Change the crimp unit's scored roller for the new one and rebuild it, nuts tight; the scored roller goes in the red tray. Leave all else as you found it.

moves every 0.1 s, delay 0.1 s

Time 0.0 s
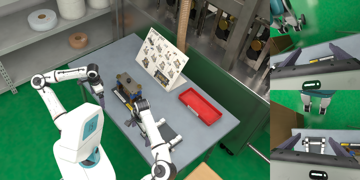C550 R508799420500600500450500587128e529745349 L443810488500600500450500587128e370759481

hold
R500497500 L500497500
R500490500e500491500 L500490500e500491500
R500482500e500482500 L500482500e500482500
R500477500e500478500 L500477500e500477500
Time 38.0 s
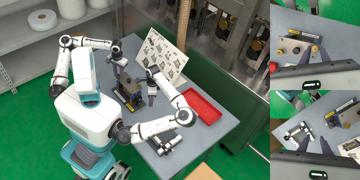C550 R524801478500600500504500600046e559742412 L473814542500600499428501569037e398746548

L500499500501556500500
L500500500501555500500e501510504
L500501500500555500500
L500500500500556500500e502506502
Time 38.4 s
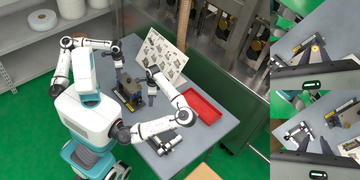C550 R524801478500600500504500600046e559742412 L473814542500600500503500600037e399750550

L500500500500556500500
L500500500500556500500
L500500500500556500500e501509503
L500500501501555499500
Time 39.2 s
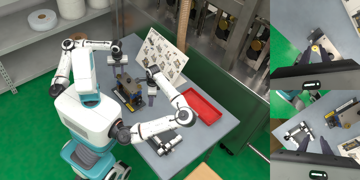C550 R524801478500600500504500600046e559742412 L474814542500600499599500487037e400757552

L500500500500556500500e501505501
L500500500500556500500
L500500500501555499500
L500500500500555499500e500504501
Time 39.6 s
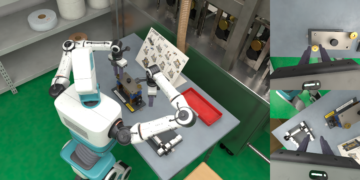C550 R524801478500600500504500600046e559742412 L474814542500600500557499418037e400760553

L500500500500552500500
L500500500500533500500
L500501500500512500500
L500500500
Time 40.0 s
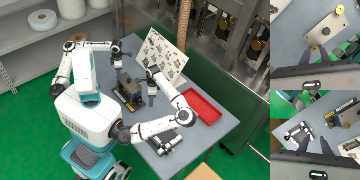C550 R524801478500600500504500600046e559742412 L473814542500600499510499401037e400761553

L500500500500500500463
hold
L500500500
hold
hold
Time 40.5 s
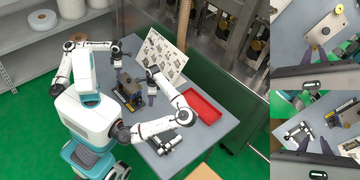C550 R524801478500600500504500600046e559742412 L473814542500600499510499401028e400761553

hold
L500500500500496500500
L500500500500476500500
L500500500500456500500e499494499
L500500500500446500500
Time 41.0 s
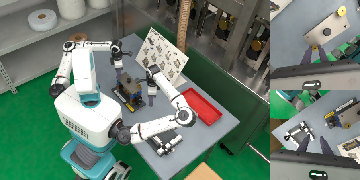C550 R524801478500600500504500600046e559742412 L473814542500600499534499406028e400760553

L500500500500444500500
L500500500500444500500e499493498
L500500500500445500500
L500500500499444500500e499492498
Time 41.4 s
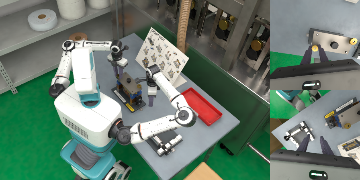C550 R524802478500600500504500600046e559742412 L473814542501600500592499461028e400758552

L500500500499444500500
L500500500500444500500
L500500500500444500500e499493498
L500500500499444500500
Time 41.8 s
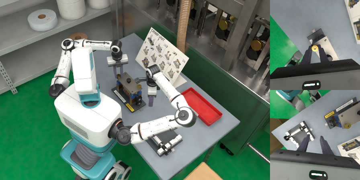C550 R524801478500600500504500600046e559742412 L473814542500600500591500542028e399754552

L500500500499444500500e499490497
L500500500500444500500
L500500500500445500500
L500500500499445500500e500490496
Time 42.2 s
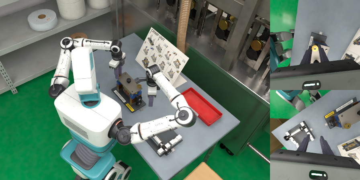C550 R524801478500600500504500600046e559742412 L473814542500600500529500596028e399751550

L500500500499444500500
L500501500499444500500
L500501500499444500500e500491496
L500501500499444500500
